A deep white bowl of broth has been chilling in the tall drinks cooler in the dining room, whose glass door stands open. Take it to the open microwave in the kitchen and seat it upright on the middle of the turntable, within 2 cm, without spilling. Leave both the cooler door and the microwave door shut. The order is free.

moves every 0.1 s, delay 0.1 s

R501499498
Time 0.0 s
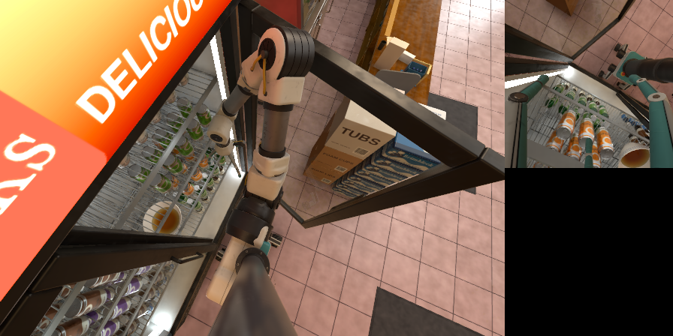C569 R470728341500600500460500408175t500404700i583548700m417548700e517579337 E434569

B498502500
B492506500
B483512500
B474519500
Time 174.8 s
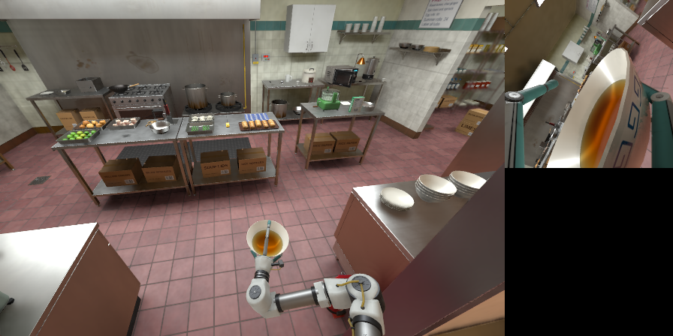C536 R518711393519505598499600495139t500424699i566538699m434538699e591685314 E500536

B505502499
B506502499
B506502499
B506502498
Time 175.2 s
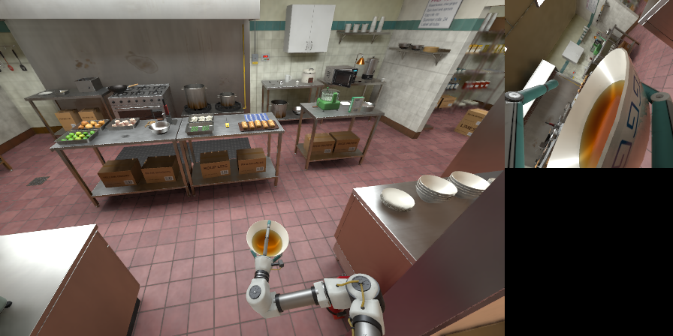C536 R518711393519505598499600495139t500424699i566538699m434538699e591685314 E500536

B507502498
B507502499
B507503499
Rm505497501 B507503498
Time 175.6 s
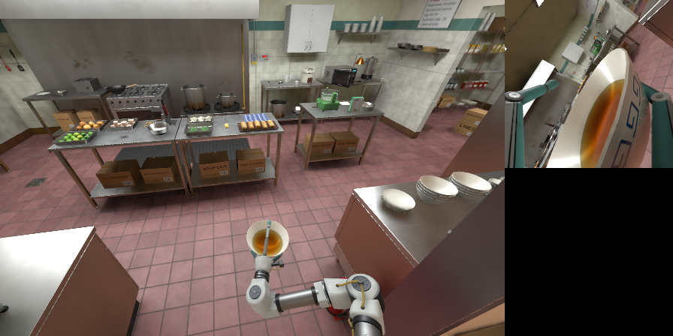C537 R518711393519505598499600495139t500424699i566538699m434538699e591685314 E500536

B507503498
Rm505497502 B508503499
B508503499
B508503498
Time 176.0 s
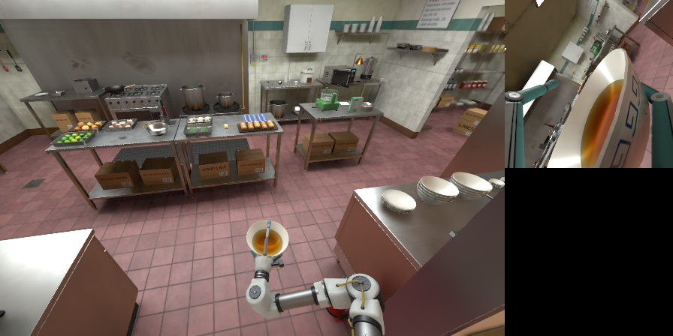C536 R518711393519505598499600495140t500424699i566538699m434539700e591685314 E500536

Rm505495501 B508503498
B509503498
B509503498
Rm506495501 B509503498
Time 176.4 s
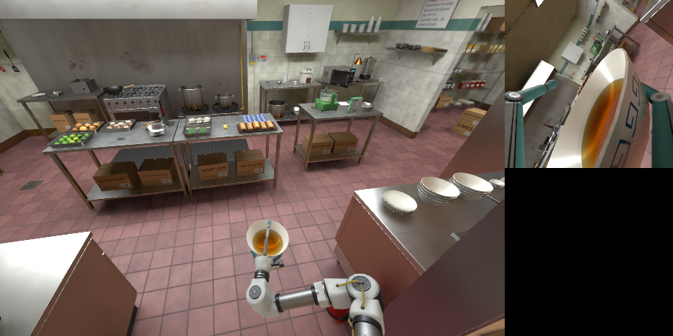C536 R518711393519505598499600495140t500424699i566538699m434538700e591685314 E500536

B509503498
B509503498
B510504498
B510504498
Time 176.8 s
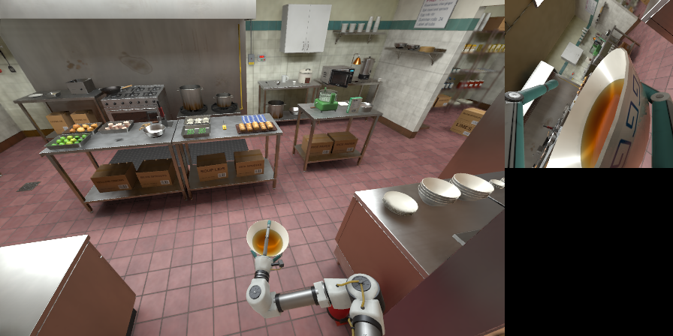C537 R518711393519505598499600495139t500424699i566538699m434538700e591685314 E500536

Ri495496502 B510504498
B510504498
B511504497
B511504497
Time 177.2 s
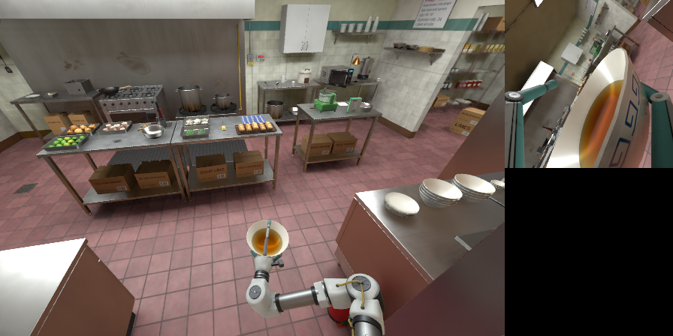C536 R518711393519505598499600495140t500424699i566538700m434538700e591685314 E500536

B511504498
B511504498
Ri495495501 B512504497
B512504497
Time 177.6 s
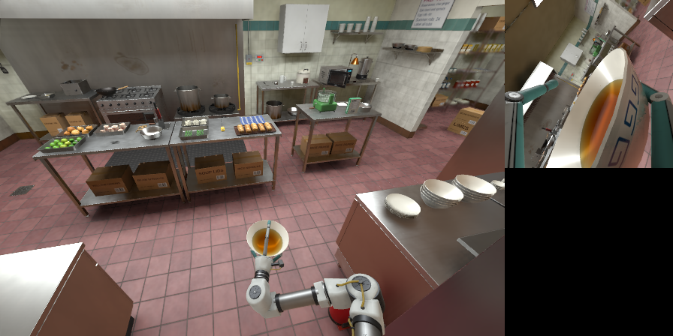C537 R518711393519505598499600495140t500424699i566538700m434538700e591685314 E500536

Rm505496500 B512504498
B512504498
Ri494496500 B512504497
Rm505496501 B512505497
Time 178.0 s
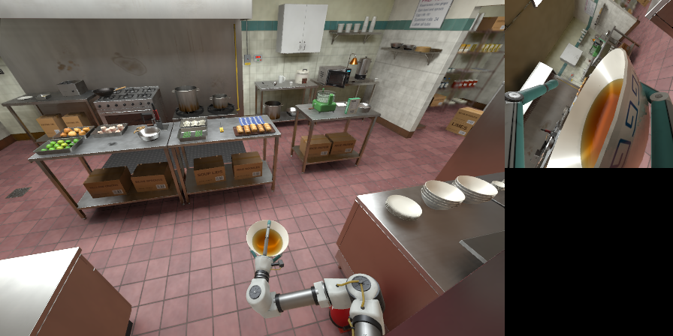C537 R518711393519505598499600495139t500424699i566537700m434538699e591685314 E500536

Ri495497500 B512505497
Ri496498501 B513505497
Rm505496502 B513504497
Ri496497502 B513504497
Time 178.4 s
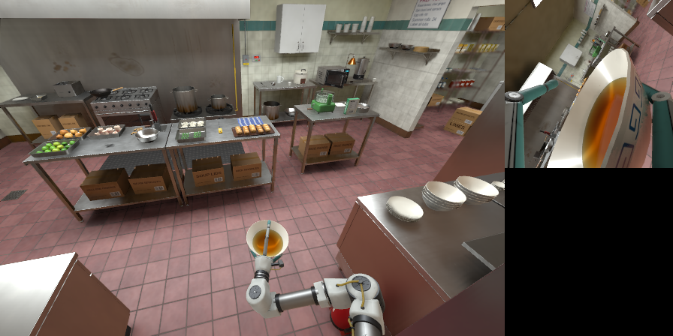C536 R518711393519505598499600495139t500424699i565538699m434538699e591685314 E500536

B513505498
B514505498
B514505497
B514505497
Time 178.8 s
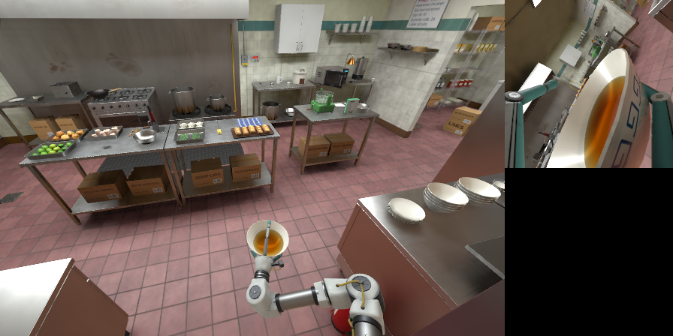C536 R518711393519505598499600495140t500424699i566539699m434538699e591685314 E500536

Ri495495501 B514505497
B514505497
Rm506495501 B514505497
B514505497
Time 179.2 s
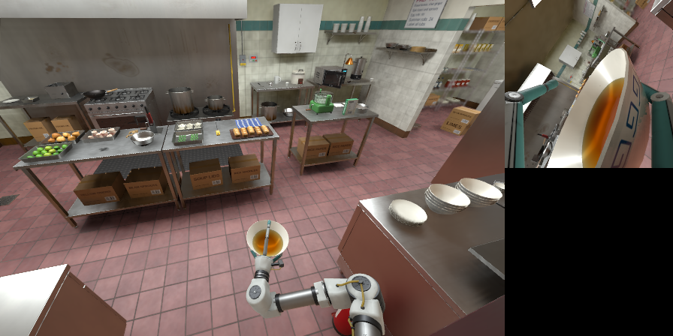C537 R518711393519505598499600495139t500424699i566538699m434538699e591685314 E500536

B514505496
B515505496
B515506497
B515506497
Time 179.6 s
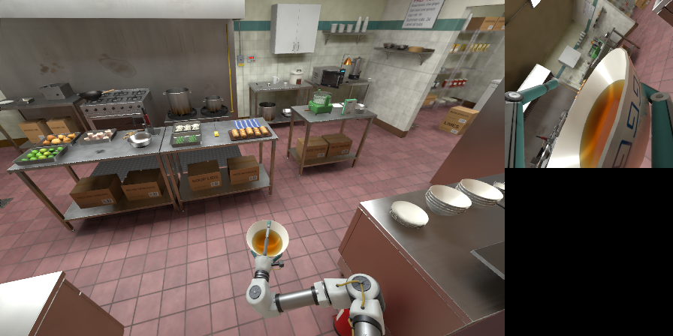C536 R518711393519505598499600495139t500424699i566538699m434538699e591685314 E500536

B515506497
B515505497
B515505497
Ri495497501 B515505497
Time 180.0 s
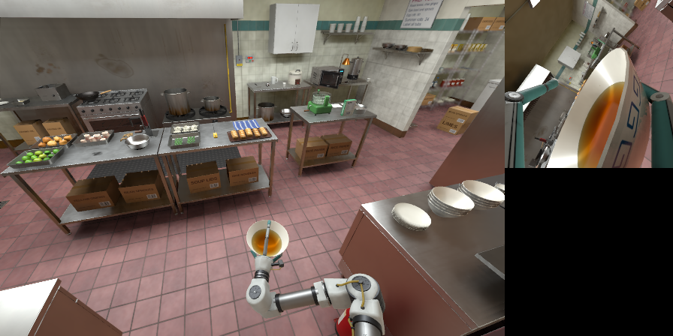C537 R519711393519505598499600495139t500424699i566538699m434538699e591685314 E500536

B516506496
B516506496
Rm505496501 B516506497
B516506497
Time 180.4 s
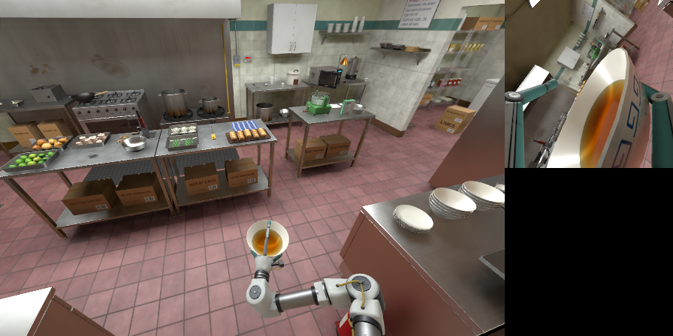C537 R518711393519505598499600495139t500424699i566538699m434538699e591685313 E500536

B516506496
Rm505496502 B516505496
B516505497
Ri496496501 B516506497
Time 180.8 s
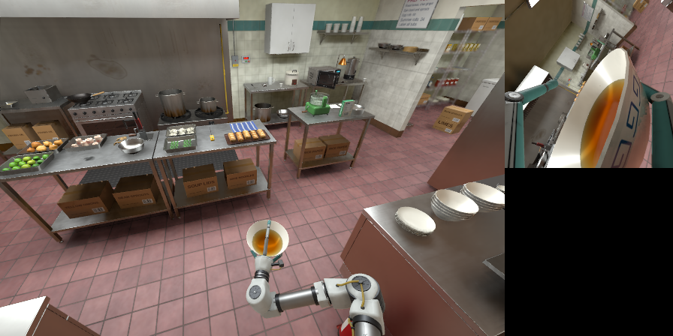C537 R519711393519505598499600495140t500424699i566538699m434538700e591685314 E500536

B516506496
B516506496
B517506497
B517506497
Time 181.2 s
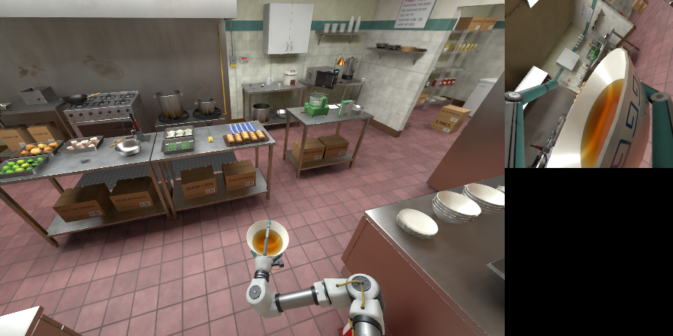C537 R518711393519505598499600495140t500424699i566538699m434538700e591685314 E500536

B517506496
Rm506495501 B516506496
Ri495496502 B516506496
B517506496
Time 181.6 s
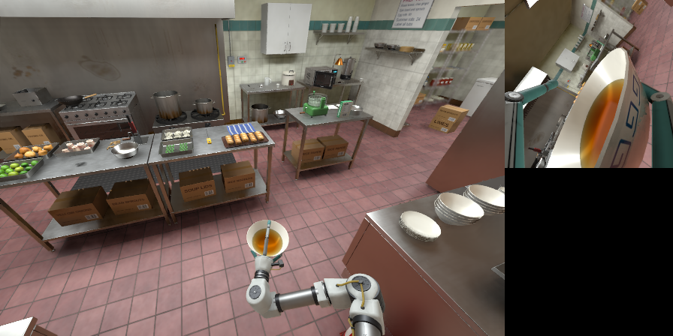C537 R518711393519505598499600495139t500424699i566538699m434538700e591685314 E500536

B517506497
Rm505496500 B517506497
B517506496
B517506496
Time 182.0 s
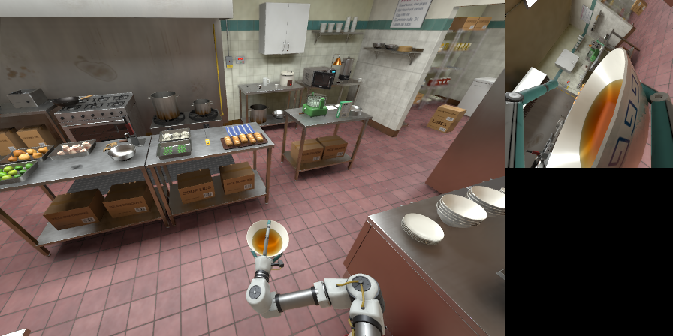C537 R518711393519505598499600495139t500424699i566538700m434538699e591685314 E500536

Ri495496501 B517506496
B517506496
B517507496
B517507497
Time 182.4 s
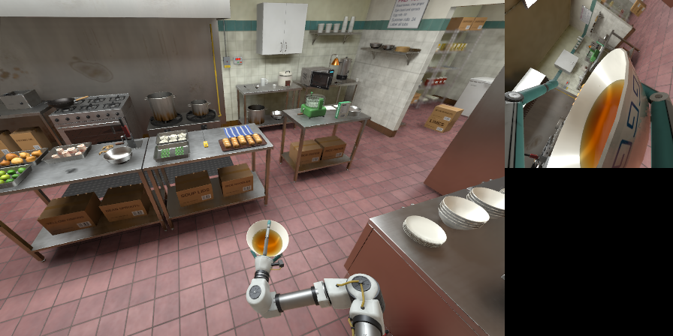C537 R518711393519505598499600495139t500424699i566538700m434538699e591685314 E500536

Ri495496500m505496501 B517506497
Rm505496502 B517506496
B517506496
Ri496497501 B517506496
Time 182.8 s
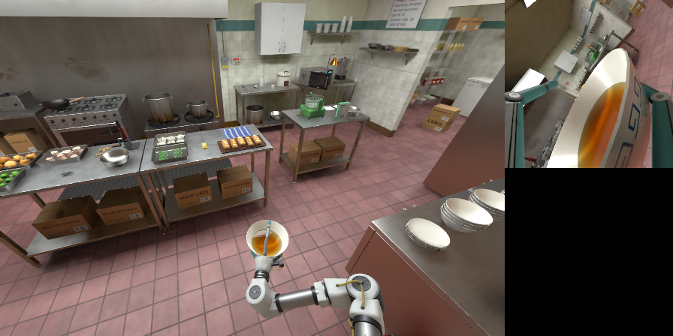C537 R518711393519505598499600495139t500424699i565538699m434538699e591685314 E500536

B518506496
B518506496
Rm506496501 B517506497
B517506497
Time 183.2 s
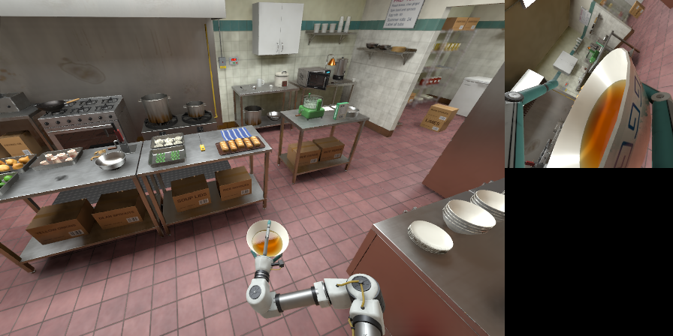C537 R518711393519505598499600495139t500424699i566538699m434538700e591685313 E500536

B517506496
B517506496
B517507496
B517507496
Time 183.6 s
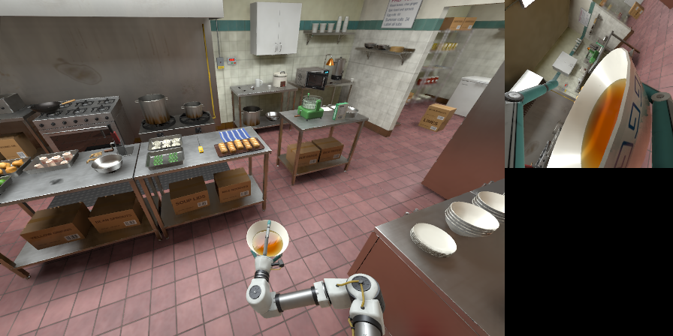C537 R518711393519505598499600495139t500424699i566538699m434538699e591685313 E500536

Ri496496502 B517506496
B517506497
B517506497
Rm505495501 B517506496
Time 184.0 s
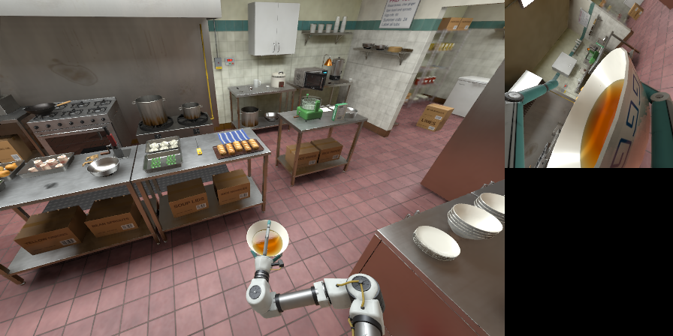C537 R518711393519505598499600495140t500424699i567538700m434538699e591685314 E500536

B517506496
B517506496
B517506497
Ri494496501 B516506497
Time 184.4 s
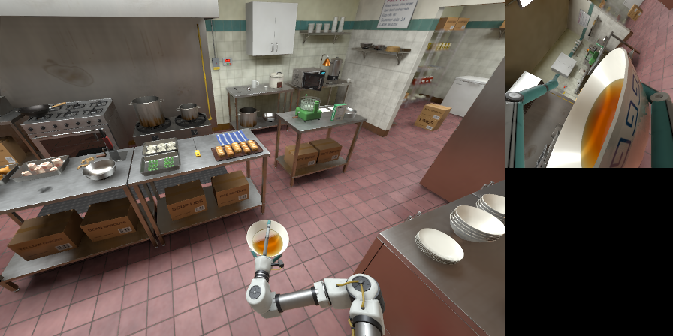C537 R518711393519505598499600495140t500424699i567538700m434538699e591685314 E500536

B516506496
B517506496
Ri495496501 B517506497
B516506497
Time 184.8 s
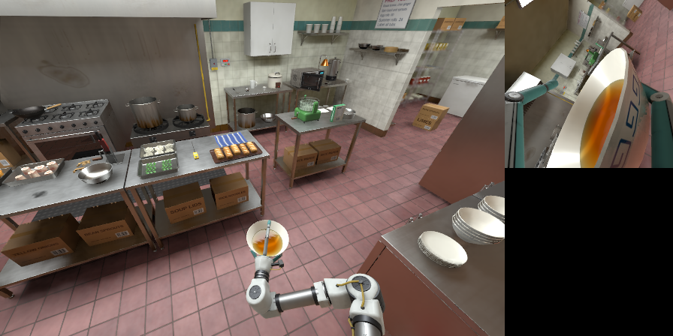C536 R518711393519505598499600495139t500424699i566538700m434538699e591685314 E500536

B516506496
B516506496
B516506496
B516506497
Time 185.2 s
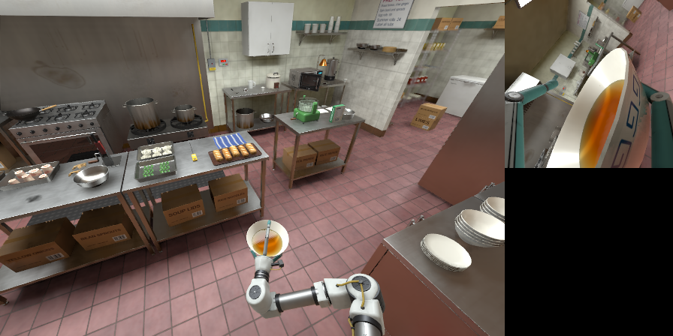C537 R518711393519505598499600495139t500424699i566538700m434538699e591685314 E500536

Rm505496502 B516506497
B516505497
B516505496
Rm505496501 B516506496
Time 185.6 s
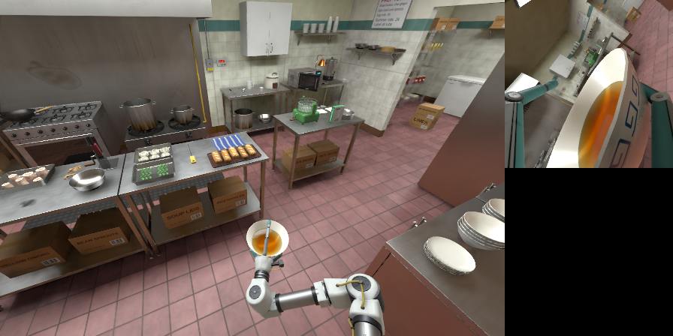C537 R519711393519505598499600495140t500424699i566538700m433538700e591685314 E500536

Rm506496501 B516506497
B515506497
B515505497
B515505496
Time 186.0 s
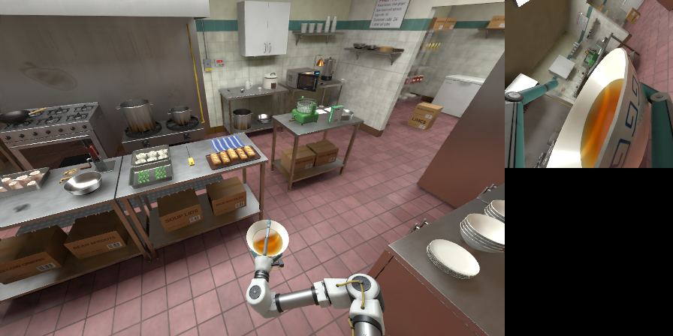C537 R518711393519505598499600495139t500424699i566538700m434538700e591685314 E500536

B515505496
B515506497
B515506497
Rm506496500 B515505497
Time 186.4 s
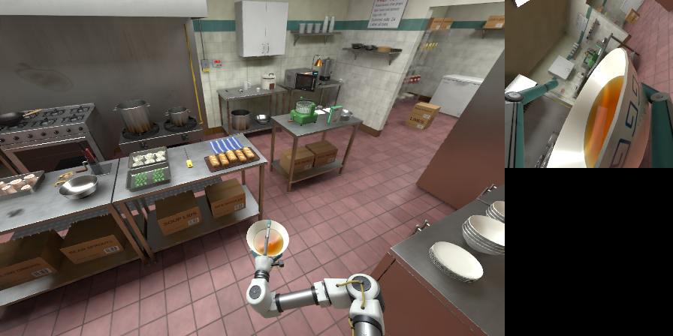C536 R518711393519505598499600495139t500424699i566538699m434538700e591685314 E500536

B515505497
Ri495497501 B514505497
Rm505496501 B514505497
B514505497
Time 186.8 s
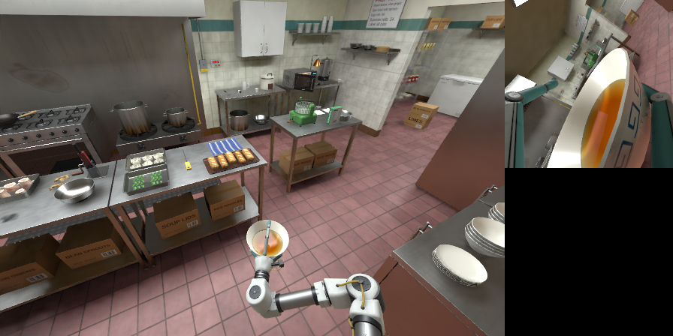C537 R519711393519505598499600495139t500424699i566538699m434538699e591685314 E500536

B514505497
B514505497
Rm505496502 B514505497
Ri496496501 B514505497
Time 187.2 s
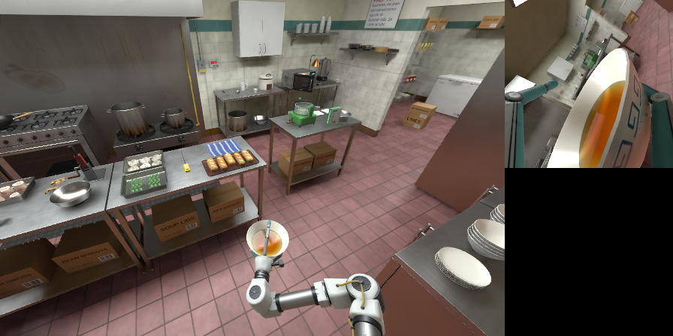C536 R519711393519505598499600495139t500424699i566538699m434538699e591685314 E500536

Rm505495502 B513505497
B513505497
B513505497
B513504497
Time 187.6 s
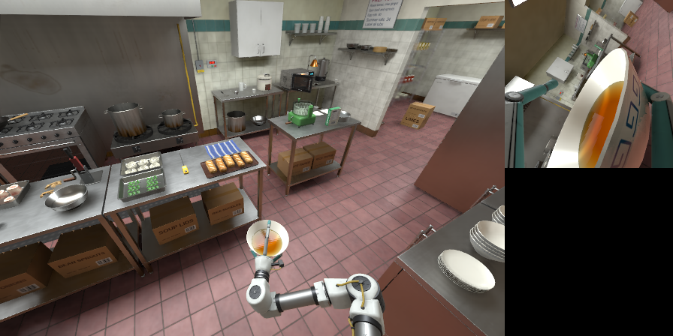C536 R518711393519505598499600495140t500424699i566538699m434538700e591685314 E500536

B512504497
B512504498
Rm506495501 B512505498
B512505497
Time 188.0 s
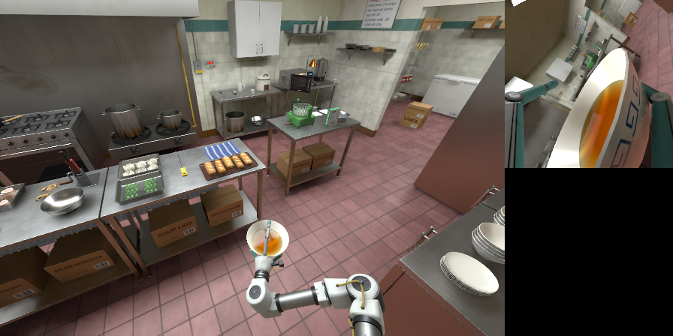C536 R518711393519505598499600495140t500424699i566538699m434538700e591685314 E500536

Ri496496501 B512505497
B512504498
Rm505496501 B512504498
Ri495496501 B511504497
